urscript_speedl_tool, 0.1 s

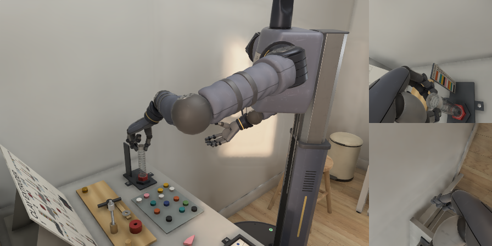R 125 542 1222, -97 -11 -23, -17 95 27, 96, tips 15 -12 123, 21 106 124, 4 106 125, -13 107 122, -28 104 102. L -164 480 931, 0 100 -1, 97 0 -26, 20, tips 15 -29 124, 24 -66 125, 6 -62 125, -9 -40 61, -21 -40 55. Base. Camera 638, 0 38 93, 100 0 0

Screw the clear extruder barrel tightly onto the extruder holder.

speedl(in_tool([0.000, 0.000, 0.000, 0.00, 0.00, 0.00]), a=5) # right
rq_move(0) # right
set_thumb([0.000, 0.000, 0.000]) # right
set_index([0.000, 0.000, 0.000]) # right
set_middle([0.000, 0.000, 0.000]) # right
set_ring([0.000, 0.000, 0.000]) # right
set_little([0.000, 0.000, 0.000]) # right
speedl(in_tool([0.002, 0.007, 0.002, -0.01, -0.05, 1.60]), a=5) # left
rq_move(241) # left
set_thumb([0.000, 0.000, 0.000]) # left
set_index([0.000, 0.000, 0.000]) # left
set_middle([0.000, 0.000, 0.000]) # left
set_ring([0.000, 0.000, 0.000]) # left
set_little([0.000, 0.000, 0.000]) # left
set_base([0.000, 0.000, 0.00])
